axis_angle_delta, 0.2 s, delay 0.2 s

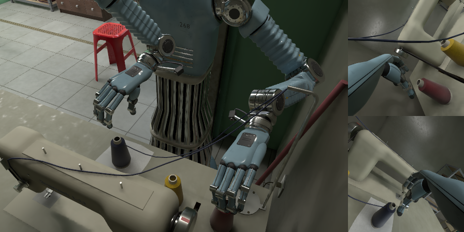R 434 -13 197, 22 -9 -97, 95 -21 24, 83, tips 16 40 127, 25 139 128, 6 139 127, -11 140 123, -28 143 106. L 515 350 157, 31 27 -91, -93 27 -23, 75, tips 16 -43 128, 25 -135 127, 6 -135 127, -11 -136 122, -28 -138 106. Camera 861 355 701, -67 -31 -68, -43 90 1

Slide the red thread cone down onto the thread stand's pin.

right position: 0.0 0.0 0.0; gripper: 8.3; thumb: 0.0 -0.2 0.0; index: 0.0 0.0 0.0; middle: 0.0 0.1 0.0; ring: 0.0 0.0 0.0; little: 0.0 -0.1 0.0
left position: 0.0 -0.1 -0.7; rotation: 0.09 -0.42 0.90 0.2; gripper: 6.8; thumb: 0.0 -0.5 0.0; index: 0.0 0.5 0.0; middle: 0.0 0.5 0.0; ring: 0.0 0.5 0.0; little: 0.0 0.5 0.0
